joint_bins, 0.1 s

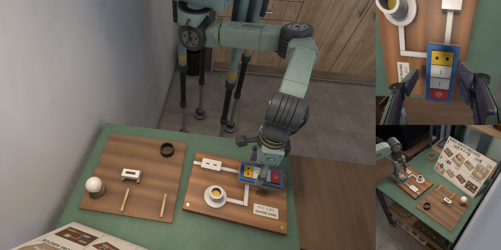R joints -95 100 82 92 81 94 72, 600 410 875, 6 3 -100, -94 -34 -7, 68. Torso joints 580. Base. Camera 947 375 1476, -52 -30 -80, -49 87 -1

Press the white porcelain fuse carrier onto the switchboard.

125 130 126 150 138 115 88 145 128 128 128 128
